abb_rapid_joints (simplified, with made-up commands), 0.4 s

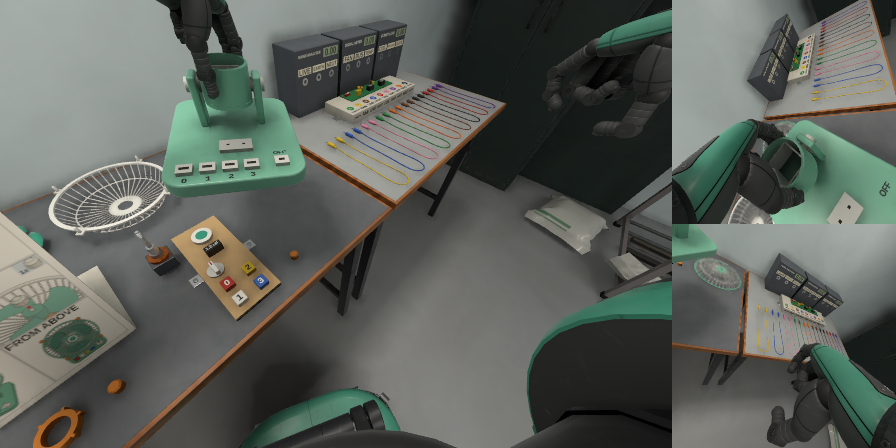R joints 1 68 60 126 85 -109 17, 343 -420 326, 0 0 -100, 100 1 0, 32, tips 15 15 109, 15 80 109, 6 44 74, -10 40 66, -21 39 60. L joints 100 22 -59 86 67 -91 34, 573 9 328, -2 -1 -100, -92 40 2, 61, tips 16 -8 125, 24 -85 126, 7 -84 125, -10 -43 56, -22 -42 51. Torso joints 222. Base. Camera 146 -26 468, 61 -23 -76, -30 -95 5
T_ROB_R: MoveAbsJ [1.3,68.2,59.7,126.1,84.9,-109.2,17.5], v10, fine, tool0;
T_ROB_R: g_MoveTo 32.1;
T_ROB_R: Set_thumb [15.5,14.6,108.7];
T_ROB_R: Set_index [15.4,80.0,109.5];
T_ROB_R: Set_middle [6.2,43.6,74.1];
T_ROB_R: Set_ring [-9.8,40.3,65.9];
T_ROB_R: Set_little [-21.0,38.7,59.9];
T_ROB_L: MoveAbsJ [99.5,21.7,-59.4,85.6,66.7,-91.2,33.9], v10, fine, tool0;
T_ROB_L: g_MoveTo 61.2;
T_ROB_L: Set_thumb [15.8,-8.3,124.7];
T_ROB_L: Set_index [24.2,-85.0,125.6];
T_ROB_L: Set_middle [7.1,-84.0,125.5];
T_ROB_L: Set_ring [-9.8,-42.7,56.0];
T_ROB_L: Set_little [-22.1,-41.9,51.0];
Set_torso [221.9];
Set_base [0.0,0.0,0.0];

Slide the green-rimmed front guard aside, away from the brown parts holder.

T_ROB_R: MoveAbsJ [1.3,68.1,59.9,126.2,84.9,-109.4,17.4], v10, fine, tool0;
T_ROB_R: g_MoveTo 32.0;
T_ROB_R: Set_thumb [16.1,14.2,109.2];
T_ROB_R: Set_index [15.0,80.5,109.3];
T_ROB_R: Set_middle [6.2,43.0,73.5];
T_ROB_R: Set_ring [-9.8,40.4,65.7];
T_ROB_R: Set_little [-20.8,38.6,59.9];
T_ROB_L: MoveAbsJ [92.9,16.2,-64.4,79.4,61.3,-81.6,34.1], v300, fine, tool0;
T_ROB_L: g_MoveTo 46.2;
T_ROB_L: Set_thumb [22.1,-68.6,99.6];
T_ROB_L: Set_index [20.9,-51.3,118.5];
T_ROB_L: Set_middle [5.8,-51.8,115.4];
T_ROB_L: Set_ring [-9.9,-42.0,56.0];
T_ROB_L: Set_little [-21.8,-41.9,51.0];
Set_base [0.0,0.2,0.0];
